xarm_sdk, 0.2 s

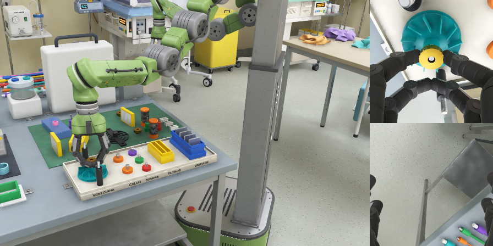R 443 -193 117, 0 0 -100, 1 100 0, 126, tips 18 -74 147, 18 74 147, -18 74 147, -18 -74 147. L 259 762 67, -7 11 -99, -84 -54 0, 19, tips 19 17 146, 18 -18 146, -18 -5 141, -18 5 141. Base. Camera -283 1585 650, 28 -86 -43, -95 -32 3
right.set_servo_cartesian([442.8, -193.1, 117.5, -179.9, -0.2, 179.5])
right.set_gripper_position(850)
right.move_thumb(18.4, -73.8, 146.7)
right.move_index(18.4, 73.6, 146.7)
right.move_middle(-18.4, 73.6, 146.7)
right.move_ring(-18.4, -73.6, 146.7)
left.set_servo_cartesian([259.1, 762.1, 66.7, 180.0, 7.8, -57.0])
left.set_gripper_position(131)
left.move_thumb(18.6, 17.4, 145.9)
left.move_index(18.4, -18.0, 146.1)
left.move_middle(-18.4, -4.8, 140.9)
left.move_ring(-18.4, 5.1, 140.9)
base.move(0.0, 0.0, 0.0)

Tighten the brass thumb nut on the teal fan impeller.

right.set_servo_cartesian([442.7, -193.5, 117.4, -180.0, -0.2, 179.5])
left.set_servo_cartesian([266.8, 764.5, 67.4, 180.1, 8.2, -86.0])
left.set_gripper_position(30)
left.move_thumb(18.6, -14.6, 127.9)
left.move_index(18.4, 26.0, 118.1)
left.move_middle(-18.4, 23.2, 121.9)
left.move_ring(-18.4, -22.9, 121.9)
